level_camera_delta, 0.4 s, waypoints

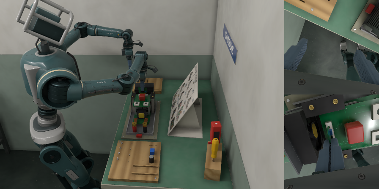R -34 839 1482, -1 100 0, -10 0 -99, 1. L -116 780 1698, 0 100 0, 11 0 -99, 84. Base. Camera 995, -2 51 86, 100 4 0

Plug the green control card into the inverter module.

R500504500500499500499 L500499500500500500500 B500500500
